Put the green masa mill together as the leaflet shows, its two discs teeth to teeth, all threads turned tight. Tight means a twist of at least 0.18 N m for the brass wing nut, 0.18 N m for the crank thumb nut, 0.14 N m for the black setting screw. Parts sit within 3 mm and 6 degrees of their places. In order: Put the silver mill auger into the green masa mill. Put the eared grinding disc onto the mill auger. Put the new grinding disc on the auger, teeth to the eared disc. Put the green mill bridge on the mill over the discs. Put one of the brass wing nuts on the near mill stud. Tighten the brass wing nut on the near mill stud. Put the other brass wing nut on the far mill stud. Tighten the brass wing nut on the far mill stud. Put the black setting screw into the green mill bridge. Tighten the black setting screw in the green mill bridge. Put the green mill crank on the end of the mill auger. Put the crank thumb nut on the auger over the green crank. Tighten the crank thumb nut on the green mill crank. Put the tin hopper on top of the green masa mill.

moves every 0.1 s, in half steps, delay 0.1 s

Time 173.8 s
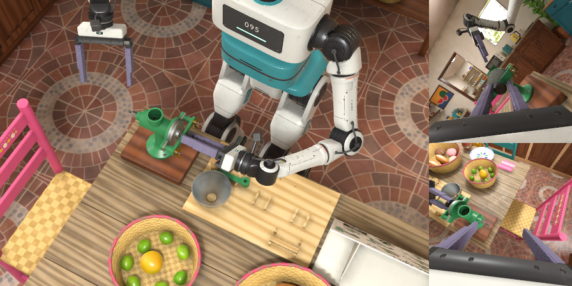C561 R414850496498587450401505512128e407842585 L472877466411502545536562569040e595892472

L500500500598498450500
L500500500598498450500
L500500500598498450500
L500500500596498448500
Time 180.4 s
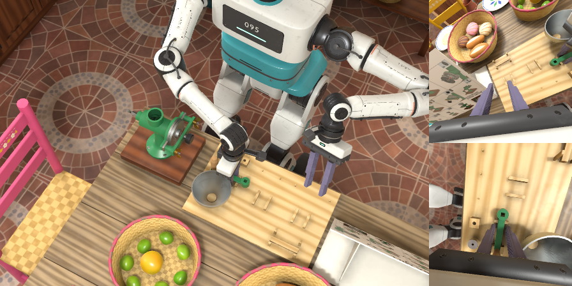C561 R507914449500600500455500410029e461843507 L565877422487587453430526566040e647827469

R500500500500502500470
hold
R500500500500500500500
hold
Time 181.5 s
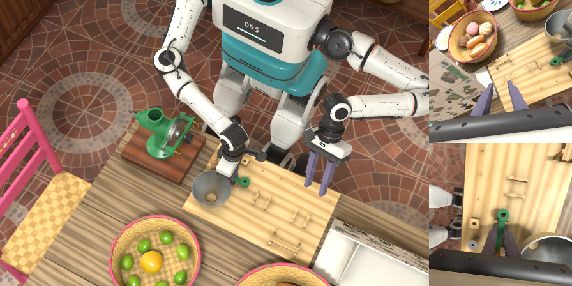C561 R507914449500600500455500411017e461843507 L565877422487587453430526566040e647827469

R507450530496506490500
R512450557493512484500
R517454579491516478500e414518546
R518456591491518474500e413526556
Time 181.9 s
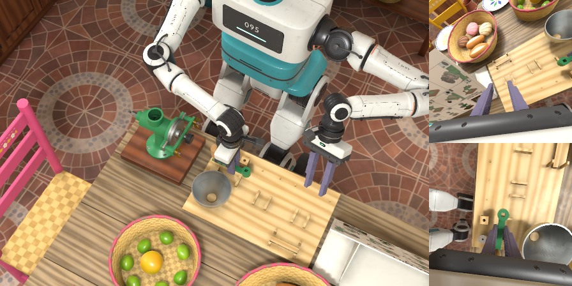C561 R509904455507600496451500413017e451840511 L565877422487587453430526566040e647827469

R514458593493518472500
R494464586493518468500
R471472575494520466500
R443478564494520464500
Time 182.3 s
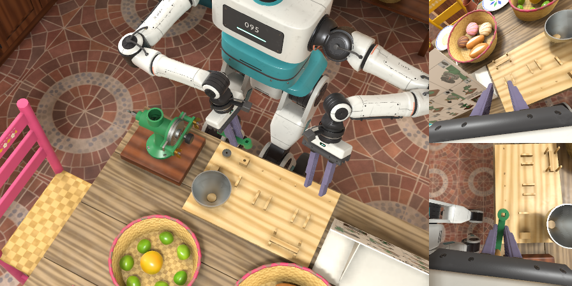C561 R510895475527595486440505420017e431846525 L565877422487587453430526566040e647827469

R425482555496520464500
R416484552496518462500
R414484550496518462500
R414484550498518462500
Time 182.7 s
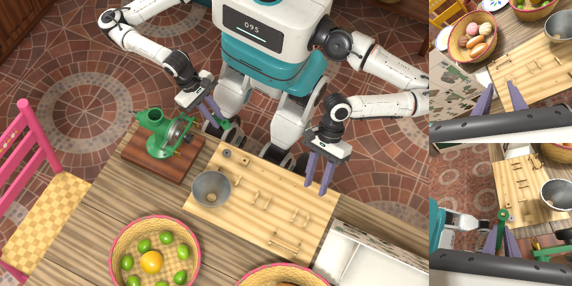C561 R495891487549584476432520430017e413853558 L565877422487587453430526567040e647827469

R414484550498516462500
R414482550498516462500
R412482550500516462500
R412482550502514460500
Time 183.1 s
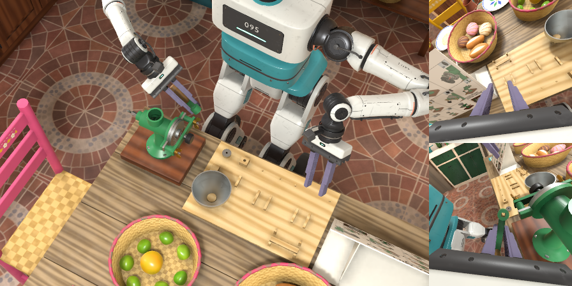C561 R476887499568566466432539438017e410849593 L565877422487587453430526566040e647827469

R412480550502512460500
R412478552502510460500
R412478552502508458500
R414480546502506458500
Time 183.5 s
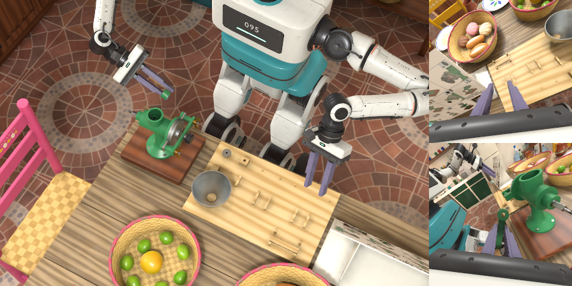C561 R456883510580544459440559445017e413840610 L565877422487587453430526566040e647827469

R418484534502504460500
R430494501504504462500
R444504463504502464500e491572432
R457512434503500468500e492578406
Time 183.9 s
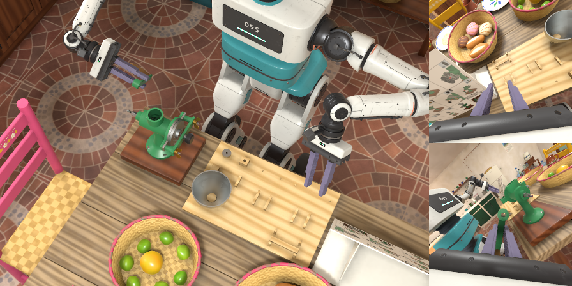C561 R437880516587519455457575449017e413844609 L565877422487587453430526566040e647827469

R468516418503500474500
R479514429503500482500
R490510452503498488500
R499504476
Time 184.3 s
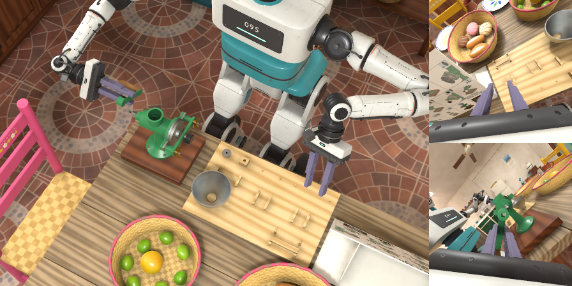C561 R429882501589502455473582450017e412859589 L565877422487587453430526566040e647827469

R502500492
hold
R502500498500500498500
hold
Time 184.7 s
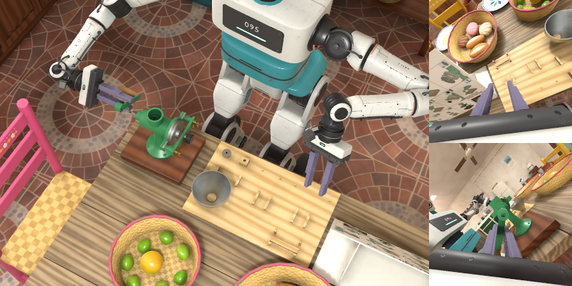C561 R428883498589501455475583451017e413860585 L565877422487587453430526566040e647827469

hold
R500498500
hold
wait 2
R508498496
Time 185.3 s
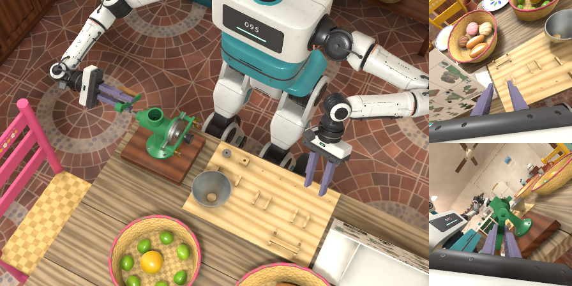C561 R428883498589500455476584451017e413861584 L565877422487587453430526566040e647827469

R516496491500500502500
R523496487
R525496485
R521498489500498500500
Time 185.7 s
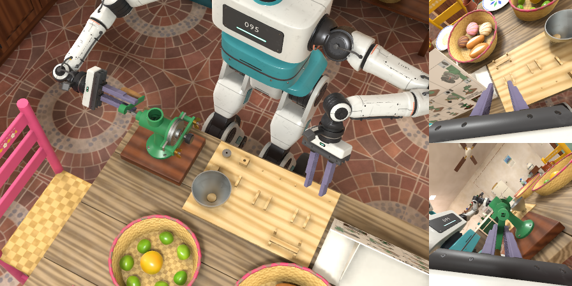C561 R432883496589501455475583451017e413861585 L565877422487587453430526566040e647827469

R512498495
R506500498
R502500500
hold
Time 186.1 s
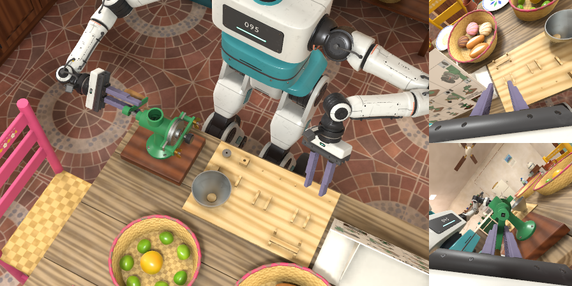C561 R435882495590501456475583450017e413861585 L565877422487587453430526566040e647827469

hold
R502498498
R506498498
R506500498
R502500498500502500500
hold
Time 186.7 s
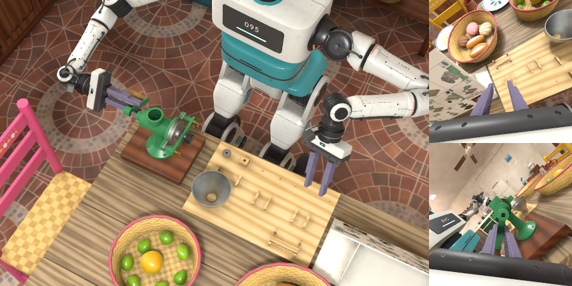C561 R435882494590501456475583450017e413861585 L565877422487587453430526566040e647827469

hold
R502498498
hold
R502498500
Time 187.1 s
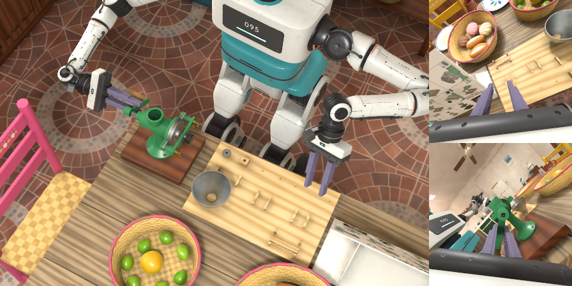C561 R436882494589501455475583451017e413861586 L565877422487587453430526566040e647827469

hold
R502500500
hold
R504500498
R506500496
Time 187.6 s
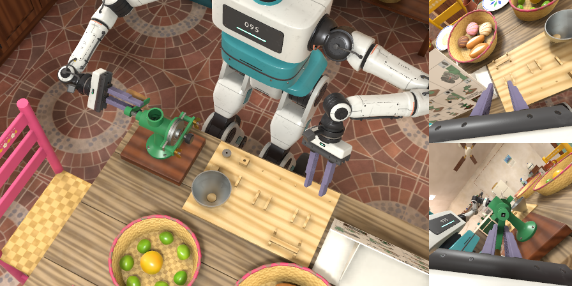C561 R436882494589501455475583451017e413861586 L565877422487587453430526566040e647827469

hold
hold
hold
R508498494
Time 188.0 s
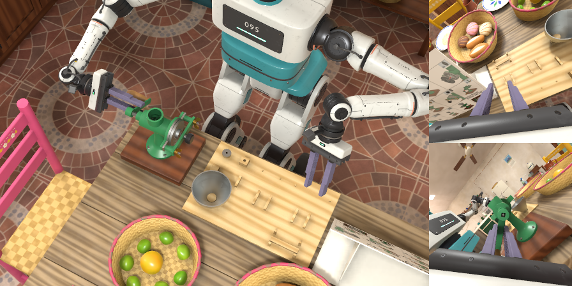C561 R437882494589501455475583451017e413861586 L565877422487587453430526566040e647827469

R516498491
R516498491
R510498494
hold
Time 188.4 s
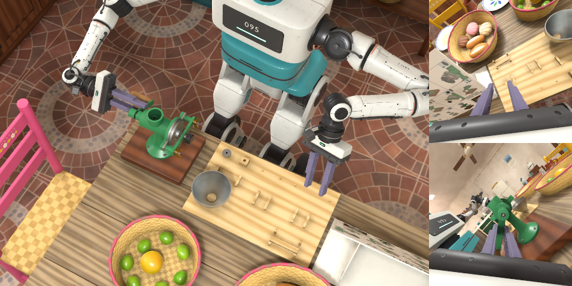C561 R440882492589501455475583451017e413861586 L565877422487587453430526566040e647827469

R502498498
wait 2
R500502498490500506500
R498504494482500509500
R496508494475500513500
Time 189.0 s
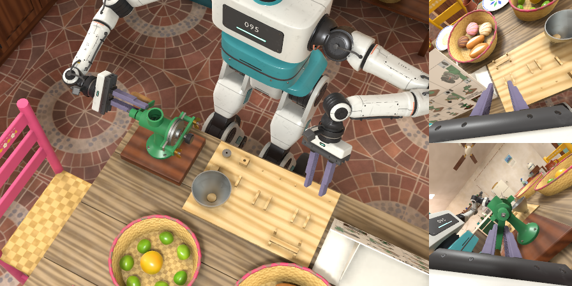C561 R440883492589501455473581448017e414862586 L565877422487587453430526566040e647827469

R496508492471500515500
R496508490469500515500
R494508490467500515500
R494506490467500517500
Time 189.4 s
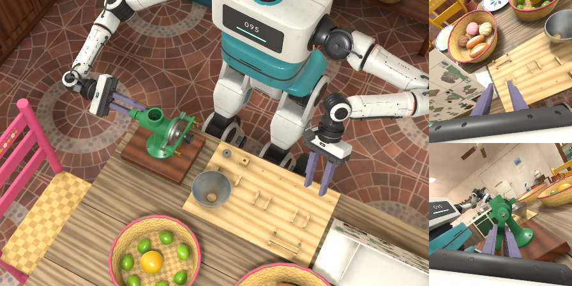C561 R439885490590501456466566433017e415864583 L565877422487587453430526566040e647827469

R494504490469500517500
R494504490469502515500
R495504488469502515500
R495502488469500515500
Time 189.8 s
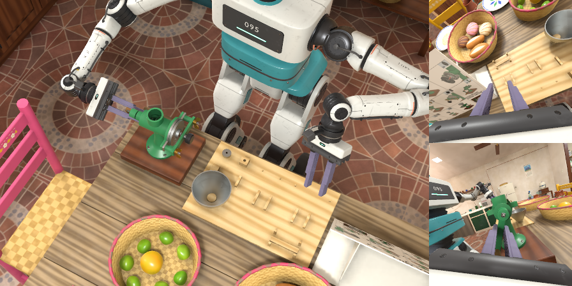C561 R438886488590501455459543419017e416867580 L565877422487587453430526566040e647827469

R495500488469500517500
R495500488469500517500
R495500488469500515500e501500486
R494500490471500513500
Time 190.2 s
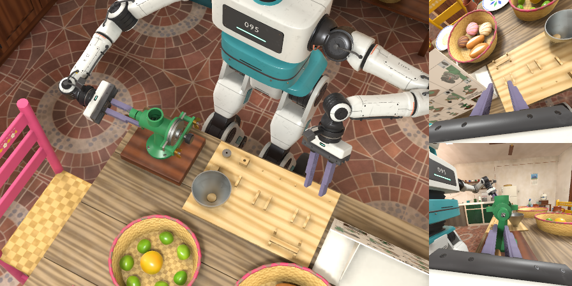C561 R437887485590502455456518412017e417868576 L565877422487587453430526566040e647827469

R496498492478502509500
R498498496488502505500
R500498498
hold
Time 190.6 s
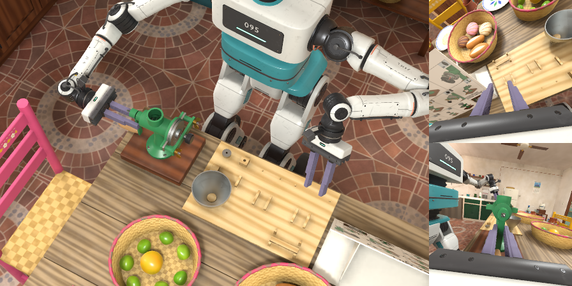C561 R436887484589501455455500411017e417869574 L565877422487587453430526566040e647827469

hold
R500498500500500500516
hold
hold
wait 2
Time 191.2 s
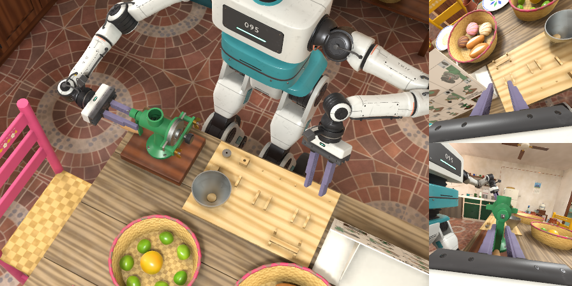C561 R436887484589501455455499411033e417868574 L565877422487587453430526566040e647827469

R500504500
hold
hold
hold
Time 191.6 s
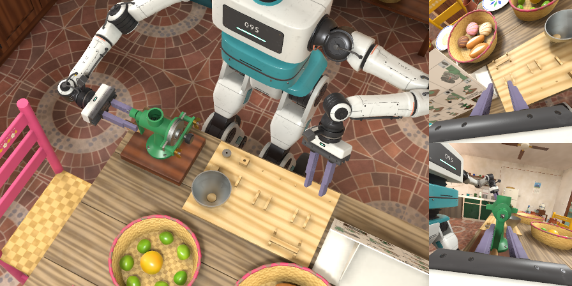C561 R436887483589501455455500411033e417868574 L565877422487587453430526566040e647827469

hold
R494496504
R484492509
R465484518
R453478524
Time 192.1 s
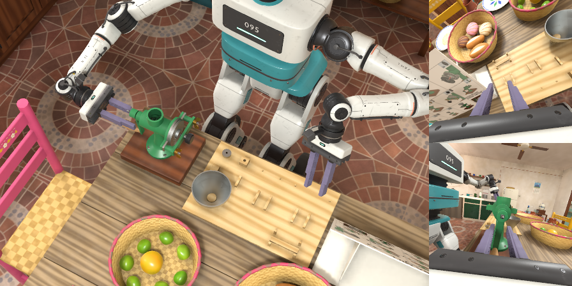C561 R433886485589501455455500411033e417868574 L565877422487587453430526566040e647827469

R451470526500500504500
R457462522500498508508
R482446509497498520500
R510436496497498532500
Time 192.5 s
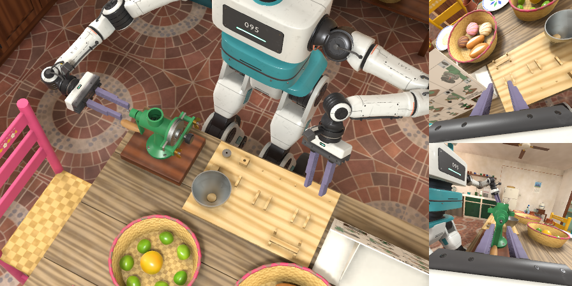C561 R423879490589505455455497411033e414863574 L565877422487587453430526566040e647827469

R533428487496496542500
R543422482494494546500
R545420480494492548500
R547424480496490546500
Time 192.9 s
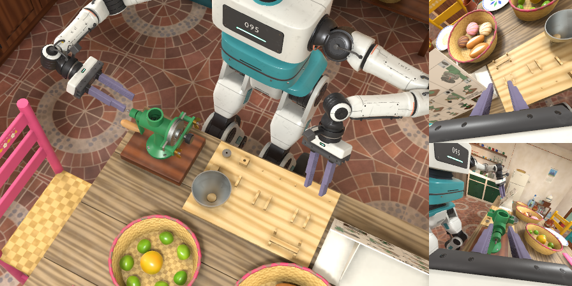C561 R431862487585532458462480410041e410853581 L565877422487587453430526566040e647827469

R555444478496490542500
R565466475496490536500
R579492471499490530500
R589512470499490526500e500486462
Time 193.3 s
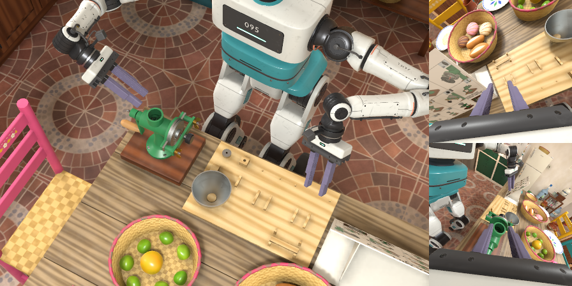C561 R444852482574556463477468408041e407844576 L565877422488587453430526566040e647827468

R596524468499490524500e504494456
R596526468499492522500e508498444
R596526468499492522500e511494440
R596524468499490522500
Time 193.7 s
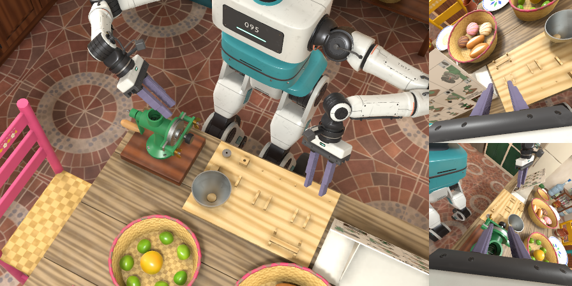C561 R465857475565569468490465407041e408843565 L565877422487587453430526566040e647827468

R596524468501490522500
R594526468501490522500
R589530472501488524500
R583538478503486526500
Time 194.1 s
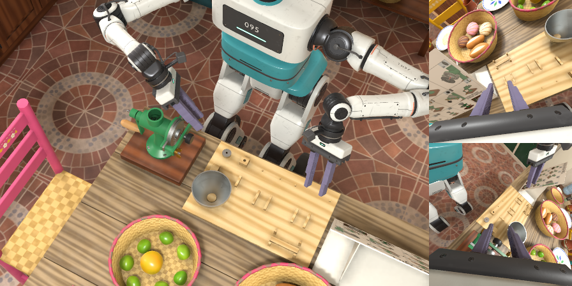C561 R486863468555579473504465406041e413840548 L565877422488587453430526566040e647827468

R565558487505482532500
R544578498506478538500
R530594509508474544500
R521600513510470544500
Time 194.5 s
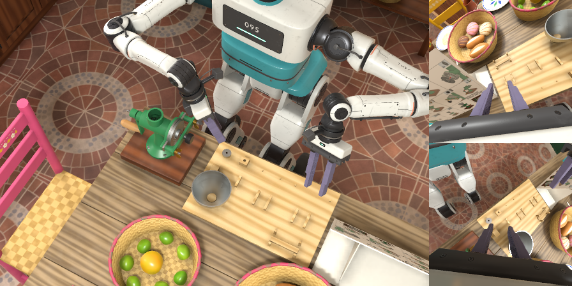C561 R499877466535592484527474407041e424837531 L565877422488587453430526566040e647827468

R517600515512470543500
R515592515514472541500
R512568511511480531500
R508542506507488518500
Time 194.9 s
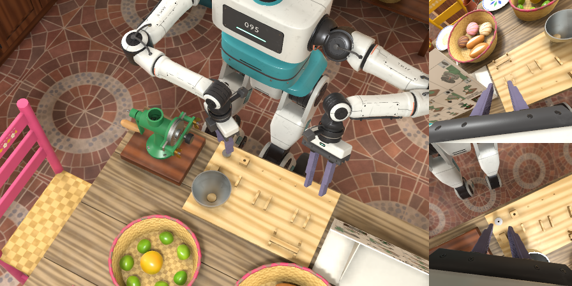C561 R503898469506600498551495414041e437836518 L565877422488587453430526566040e647827468

R504520504504494508500
hold
R500500500
hold
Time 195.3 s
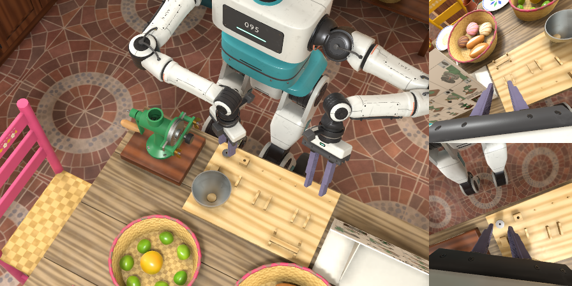C561 R503902470500600500555500416041e443837514 L565877422487587453430526566040e647827469

R500500500500500500500
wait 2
R500510500
R500522500
R498536500
